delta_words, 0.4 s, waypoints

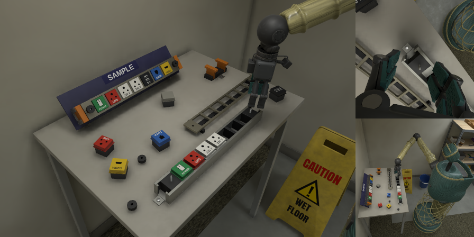R 274 575 787, -1 100 -2, -19 -2 -98, 66. Base. Camera 1523, 1 65 76, 100 -2 0

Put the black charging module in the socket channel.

R right 72 down 1 away 80 cw 29 tipright 1 B500500500
